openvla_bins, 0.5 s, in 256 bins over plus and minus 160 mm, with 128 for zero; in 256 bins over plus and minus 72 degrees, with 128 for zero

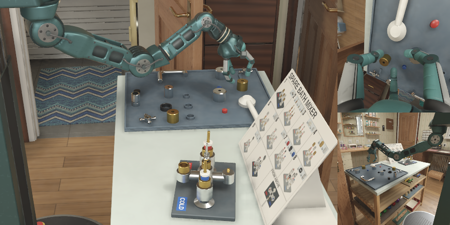R 249 -138 2004, 26 80 54, -96 15 24, 54, tips 0 -35 152, 31 18 152, -30 17 152. Base. Camera 956, -1 -88 -48

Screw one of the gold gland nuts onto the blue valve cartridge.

149 122 189 126 116 117 93 128 128 128 128 128 128 128 128 128 128 128 128
